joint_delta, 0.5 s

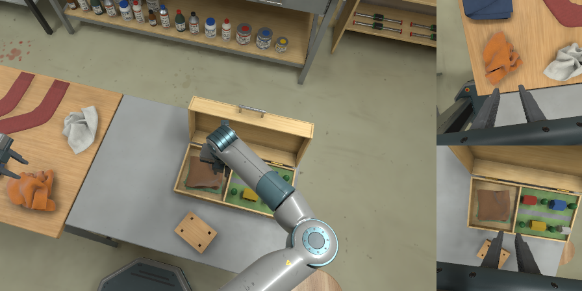R joints 90 46 -94 103 -91 86 -124, 606 -265 246, 0 0 -100, 0 -100 0, 27. L joints 91 77 -94 128 -92 87 -39, 438 414 254, 0 0 -100, 100 0 0, 44. Torso joints 817. Base. Camera 268 -339 1265, 39 10 -92, 25 -97 0

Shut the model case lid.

R495500498499495495499500 L493500497499492492500500 T537 B500500500
